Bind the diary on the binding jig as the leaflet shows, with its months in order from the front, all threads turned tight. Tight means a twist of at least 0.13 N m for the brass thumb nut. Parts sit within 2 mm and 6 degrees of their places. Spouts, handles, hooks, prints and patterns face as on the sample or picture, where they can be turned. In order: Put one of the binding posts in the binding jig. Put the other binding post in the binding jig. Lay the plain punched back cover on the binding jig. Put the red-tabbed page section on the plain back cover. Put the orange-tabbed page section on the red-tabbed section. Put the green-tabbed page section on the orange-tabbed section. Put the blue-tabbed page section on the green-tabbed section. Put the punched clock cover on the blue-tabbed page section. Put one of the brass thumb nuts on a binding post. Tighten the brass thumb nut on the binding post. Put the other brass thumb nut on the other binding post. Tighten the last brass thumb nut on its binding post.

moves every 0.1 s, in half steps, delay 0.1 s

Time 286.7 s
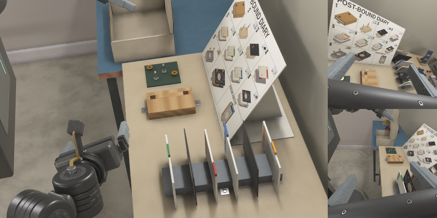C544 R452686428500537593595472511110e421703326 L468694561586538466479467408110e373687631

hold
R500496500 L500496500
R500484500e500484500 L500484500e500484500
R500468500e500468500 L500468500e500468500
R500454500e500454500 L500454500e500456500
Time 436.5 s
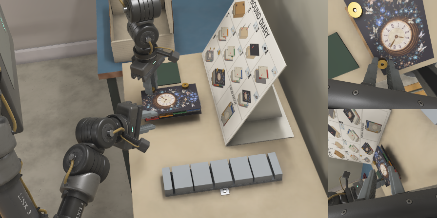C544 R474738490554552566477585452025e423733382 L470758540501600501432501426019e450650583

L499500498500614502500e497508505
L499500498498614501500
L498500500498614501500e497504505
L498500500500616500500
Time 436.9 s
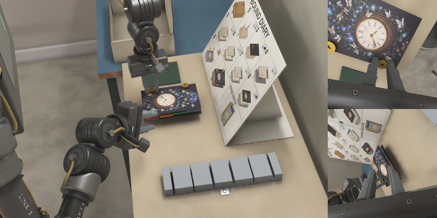C544 R474738490554552566477585452025e423733382 L470758540500600500401500487019e450650584

L498500500500614500500
L498500500500614500500
L498500500500616502500
L500500500501598502500
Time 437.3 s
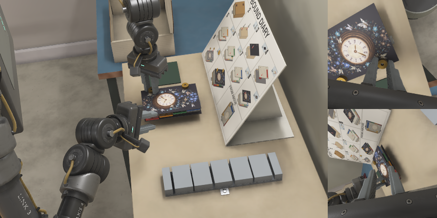C544 R474738489554552566477585452025e423732382 L470758540501600500428501569019e450647582

L500500500501558502500
L500500500500520500500
hold
hold
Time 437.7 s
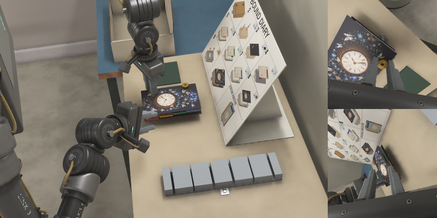C544 R474738489554552566477585452025e423732382 L470758540500600500448500586019e451646581

L500500500500500500510
L500500500500500500508
hold
hold
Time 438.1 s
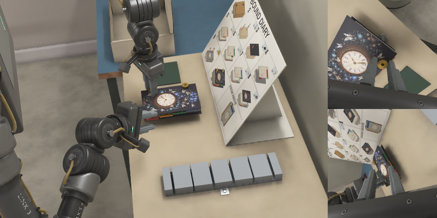C544 R474738489554552566477585452025e423732382 L470758540500600500448500586027e451646581

L500500500500496500500
L500500500500464500500
L500500500500420500500
L500500500500392500500
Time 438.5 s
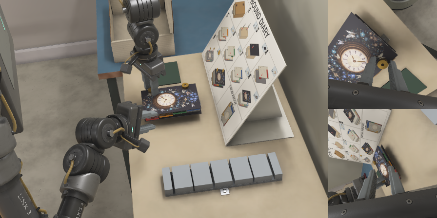C544 R474738489554552566477585452025e423732382 L470758540500600500435500576027e451646581

L498500500500386500500
L500500500500388500500
L500500500500386500500
L500500500500386500500e493520511
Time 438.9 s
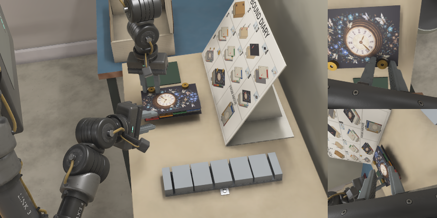C544 R474738490554552566477585452025e423732382 L470758540500600500400500497027e449653585

L498500500500386500500
L500500500500386500500
L500500500500386500500
L500500500500386500500
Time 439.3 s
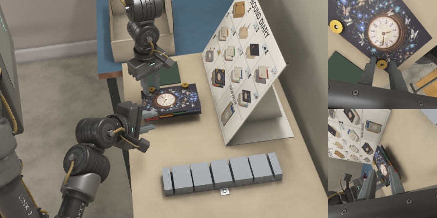C544 R474738489554552566477585452025e423733382 L470758540500600500425500433027e448656587

L500500500500384500500e495518505
L500500500500384500500
L500500500500386498500
L500500500500384498500
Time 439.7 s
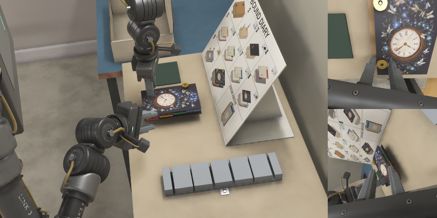C544 R474738489554552566477585452025e423733382 L470758540500600500507500400027e446661589

L498500500500386500500
L500500500500384500500e500498500
L500500500500386500500
L500498498500384500500e502494499
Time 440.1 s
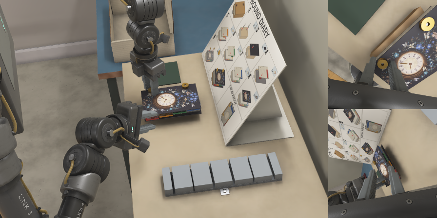C544 R474738490554552566477585452025e423733382 L470758540500600500576500435027e445663589

L498500500500384500500e502496499
L500498500500386500500
L500500500500386500500e497502503
L500502500500386500500e500498500
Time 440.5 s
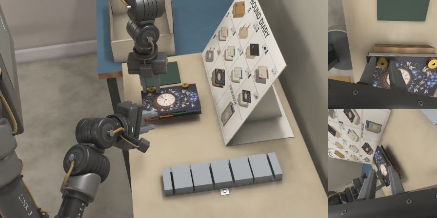C544 R474738489554552566477585452025e423733382 L470758540500600500600500499027e445663589

L500500500500384500500
L500500500500384500500e502494499
L500500500500386500500e502494499
L500498500500384500500
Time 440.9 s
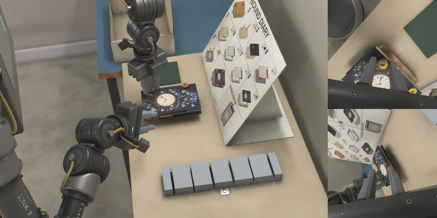C544 R474738490554552566477585452025e423733382 L470758540500600501562499578027e445663589

L499500498498384500500
L500500502500384500500e495510505
L500500502500388500500e502492499
L500500500500420500500
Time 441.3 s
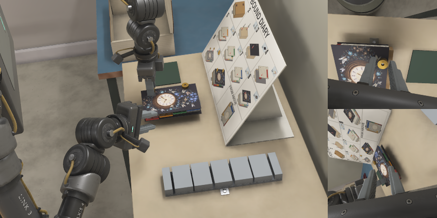C544 R474738490554552566477585452025e423733382 L470758540500600500488500599027e445664589

L499500498500464500500
hold
L500500500500500500473
hold
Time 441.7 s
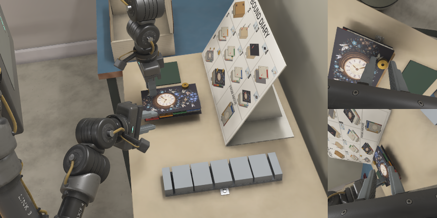C544 R474738490554552566477585452025e423733382 L470758540500600500472500596027e445664589

hold
hold
L500500500500504500500
L500500500500536500500
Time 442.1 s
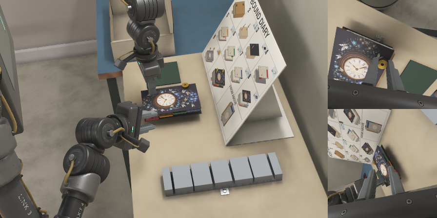C544 R474738490554552566477585452025e423733382 L470758540500600500472500596018e445664589

L500500500500578500500
L500500500500606500500e507478496
L500500500500614500500
L500500500500616500500
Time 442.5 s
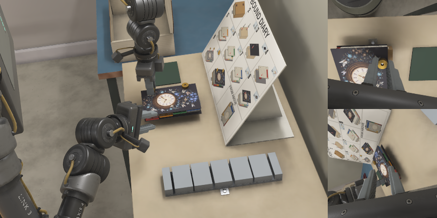C544 R474738490554552566477585452025e423733382 L470758540500600500536500593018e446661589

L500500500500614500500e508476492
L500500500500616498500
L500500498500616498500
L500500498500614500500e509478488
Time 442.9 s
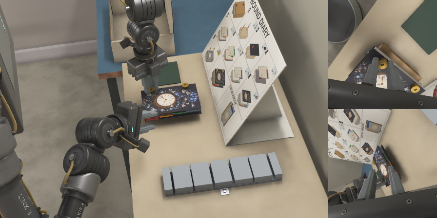C544 R474738490554552566477585452025e423733382 L470758540500600500588500548018e447658587

L500500498500614500500
L500500498500614500500
L500500498500614500500e510476486
L500500498500614500500
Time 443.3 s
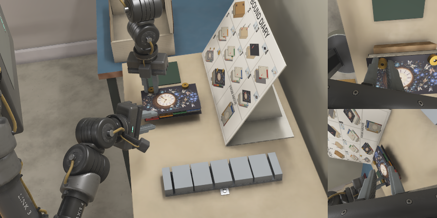C544 R474738490554552566477585452025e423733382 L470758540500600501596500471018e449653585

L500500498498616500500e500496500
L500500498498614500500
L500500498498614500500
L499500498498614500500e500500500
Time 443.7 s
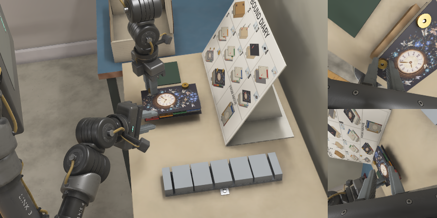C544 R474738490554552566477585452025e423733382 L470758540500600500546500411018e450651584

L499500498500616500500
L499500498500614500500e497508505
L499500498498614500500
L499500498498614501500e496508507
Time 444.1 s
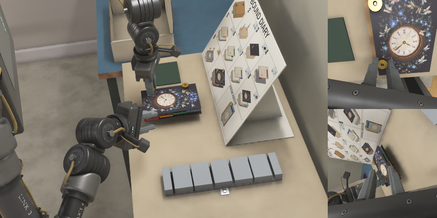C544 R474738490554552566477585452025e423733382 L470758540501600501460501408018e450650583

L499500498500616502500
Re504502501 L499502498500614502500e500502500
L499502498500614502500e497502503
L498500500500614500500
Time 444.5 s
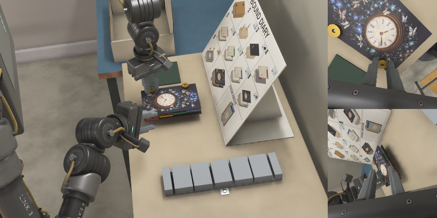C544 R474738489554552566477585452025e423733382 L470758540500600501406500465018e450650583

L498502500498616500500e497508505
L498502500500616502500
L500502500500614502500
L500502500500614502500
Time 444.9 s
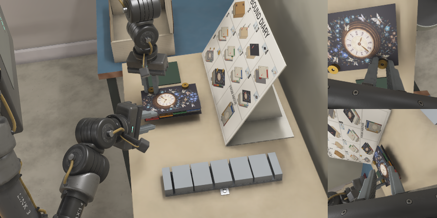C544 R474738490554552566477585452025e423732382 L470758540501600500406501535018e450650584

L500502500500610500500
L500502500502580500500
hold
L500502500500508500500
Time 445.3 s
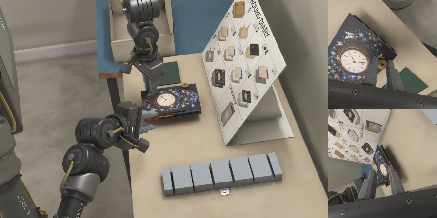C544 R474738489554552566477585452025e423732382 L470758540500600500446500584018e451646581

hold
hold
L500500500500500500500
hold
hold
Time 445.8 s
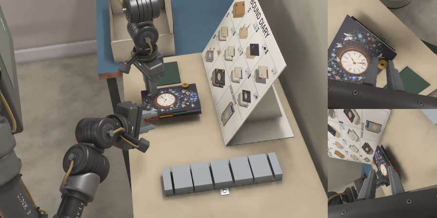C544 R474738490554552566477585452025e423732382 L470758540501600500447500585018e451646581

hold
L500500500500498500510
L500500500500500500509
L500500500500500500500
hold
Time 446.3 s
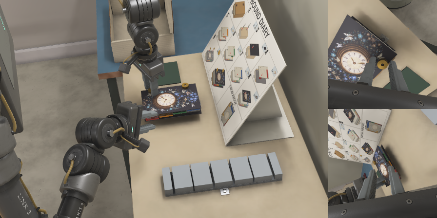C544 R474738490554552566477585452025e423732382 L470758540501600500447500585027e451646581

L500500500500488500500
L500500500500450500500
L500500500500410500500
L500502502500390500500
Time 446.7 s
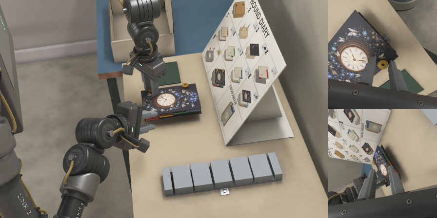C544 R474738489554552566477585452025e423732382 L470758540500600500423500564027e450648582

L500500500500386500500
L500500500500384500500
L500500500500386500500
L498500500498386500500e494520509
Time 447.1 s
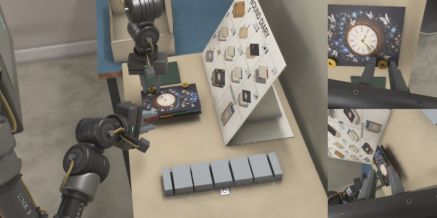C544 R474738490554552566477585452025e423732382 L470758540500600500400500499027e449652585

L500500500498386500500
L500500500500386500500
L500500500500384500500
L500500500500384500500
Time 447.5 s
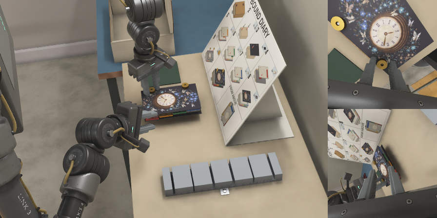C544 R474738490554552566477585452025e423732382 L470758540500600500430500428027e447657587

L498500500500386500500
L500500500500384500500
L500500500500386500500e495516503
L500500500500384500500
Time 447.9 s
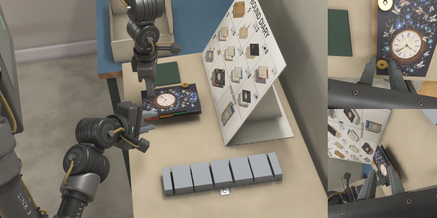C544 R474738490554552566477585452025e423732382 L470758540500600500513500401027e445663589

L500500500500384500500e498510500
L500500500500384500500e500502498
L500498500500386500500
L500498500500386500500e503496497
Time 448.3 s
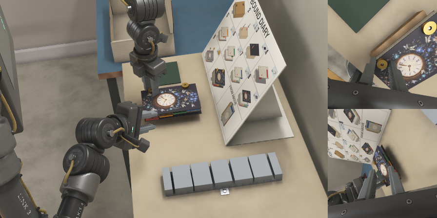C544 R474738490554552566477585452025e423732382 L470758540500600500574500433027e445664589

L498500500500386500500e502494499
L500500500500386500500
L500500500500386500500e500500500
L500500500500386500500e503496497
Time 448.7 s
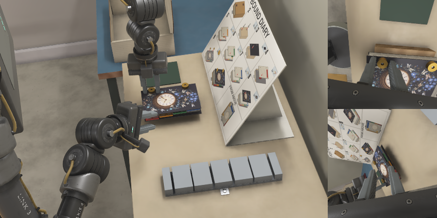C544 R474738489554552566477585452025e423732382 L470758540500600500599500516027e445664589

L500498500500384500500e503496497
L498500500500384500500e500496502
L500500500498386500500
L500500500498386500500e497504503
